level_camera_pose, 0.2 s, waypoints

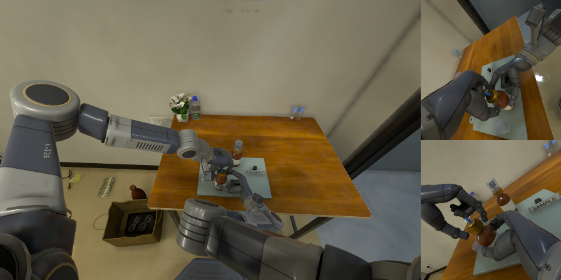R 50 621 342, -89 26 37, 39 0 92, 43, tips 15 17 125, 23 75 126, 6 75 125, -10 43 56, -22 42 51. L 43 569 344, 0 100 1, -92 0 -38, 26, tips 15 -18 124, 15 -75 125, 7 -43 74, -10 -40 66, -22 -39 59. Base. Camera 691, 0 74 67, 100 0 0
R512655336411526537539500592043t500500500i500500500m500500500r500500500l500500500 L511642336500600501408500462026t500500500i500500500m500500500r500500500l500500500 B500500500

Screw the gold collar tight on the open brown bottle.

R512655336411526537539500592028t502525494i499488498m499488497r500500501l501500500 L511642336500600500416500446026t499500500m500500499r500499499l501500499
